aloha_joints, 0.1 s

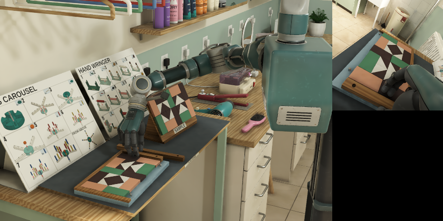R joints 60 61 -77 91 112 -56 -54, 494 -200 931, -14 7 -99, 32 95 2, 26, tips 15 26 124, 24 67 126, 6 68 125, -10 41 65, -22 40 58. Torso joints 789. Base. Camera 245 1249 1609, 10 -93 -34, -99 -11 1
[1.045, 1.059, -1.349, 1.582, 1.954, -0.981, -0.940, 0.27, 0.015, 0.026, 0.124, 0.024, 0.067, 0.126, 0.006, 0.068, 0.125, -0.010, 0.041, 0.065, -0.022, 0.040, 0.058, 0.789, 0.000, 0.000, 0.000]

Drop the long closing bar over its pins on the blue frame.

[1.051, 1.063, -1.346, 1.587, 1.955, -0.989, -0.934, 0.28, 0.015, 0.025, 0.124, 0.023, 0.068, 0.126, 0.006, 0.068, 0.125, -0.010, 0.040, 0.066, -0.021, 0.040, 0.058, 0.789, 0.000, 0.000, 0.000]
